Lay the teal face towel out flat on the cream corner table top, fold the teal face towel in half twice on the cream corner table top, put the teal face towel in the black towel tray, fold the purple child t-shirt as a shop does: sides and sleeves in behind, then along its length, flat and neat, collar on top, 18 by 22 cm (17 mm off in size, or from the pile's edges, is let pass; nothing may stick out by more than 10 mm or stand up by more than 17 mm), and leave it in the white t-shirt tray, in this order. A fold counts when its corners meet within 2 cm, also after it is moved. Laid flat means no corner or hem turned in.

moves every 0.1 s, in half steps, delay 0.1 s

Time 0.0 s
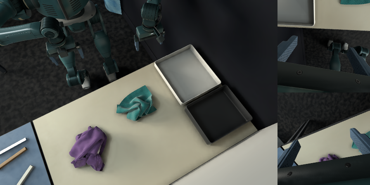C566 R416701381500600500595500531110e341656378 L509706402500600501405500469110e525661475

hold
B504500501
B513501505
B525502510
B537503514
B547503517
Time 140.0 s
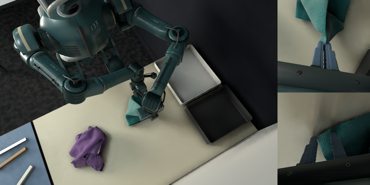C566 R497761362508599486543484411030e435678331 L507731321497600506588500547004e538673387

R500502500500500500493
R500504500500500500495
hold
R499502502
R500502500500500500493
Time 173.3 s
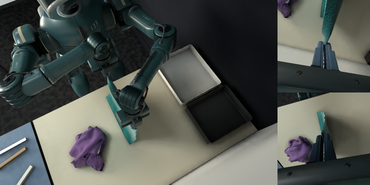C566 R461699360497600498588504547004e402646317 L493700301499599486588508546004e523659377

R543534523501500496500e541510513 L542534524508500496500
R543536523504500495500 L543536523510500498500
R542534522 L542534522510500498500
R541534523501500496500 L542534522507500498500
R543536523501500496500 L543536523506500499500
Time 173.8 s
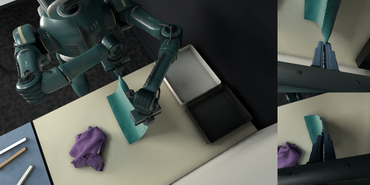C566 R473709366500600500588500547004e413649321 L504709307501600494588501547004e530663381

R542536522501500496500 L541536523506500499500
R539538522502500494500 L539536522504500501500e523512522
R537538521 L539536522
R537538521503500497500 L537538521503500500500
R540538520503500497500 L539540519504500501500
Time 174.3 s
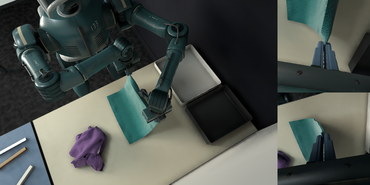C566 R484719372503600501588496547004e424655325 L516719313501600498588500547004e537668387

R537540521501500496500 L539540519
R536538519501500496500 L536538519502500501500
R528532516503500497500 L528530516
R520522511 L520522511
R509512505 L511512506
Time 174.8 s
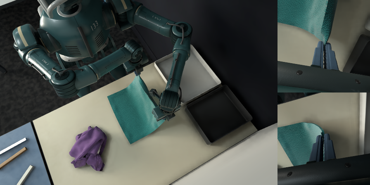C566 R494729377506600503588493547004e432662330 L525730319500600500588500547004e542673392

R503504503500500497500
hold
hold
hold
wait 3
R498500499 L498500499
